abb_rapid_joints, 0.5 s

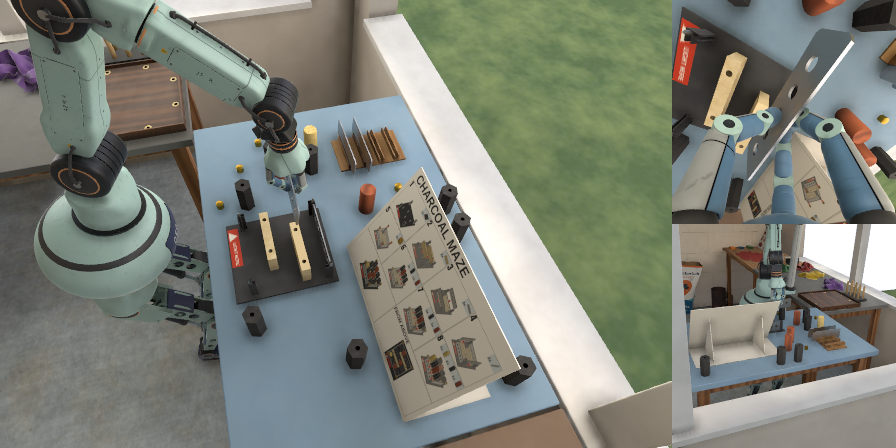R joints 18 4 114 9 51 -24, 382 -106 159, 6 5 -100, 100 2 6, 0, tips 0 -11 146, 5 2 147, -6 3 146. Torso joints 238. Base. Camera 321 -721 932, 14 53 -84, 97 -24 1
MoveAbsJ [18.1,3.7,114.4,8.9,50.9,-24.3], vmax, fine, tool0;
g_MoveTo 0.0;
Set_thumb [0.0,-11.1,146.2];
Set_index [4.8,2.5,146.5];
Set_middle [-6.4,2.8,145.8];
Set_torso [237.9];
Set_base [0.0,0.0,0.0];

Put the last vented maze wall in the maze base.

MoveAbsJ [34.0,-2.8,124.2,10.6,53.0,-41.1], vmax, fine, tool0;
Set_thumb [0.0,-1.8,141.6];
Set_index [-8.8,-4.9,137.8];
Set_middle [5.7,-3.5,138.0];
Set_base [0.0,-0.2,0.0];
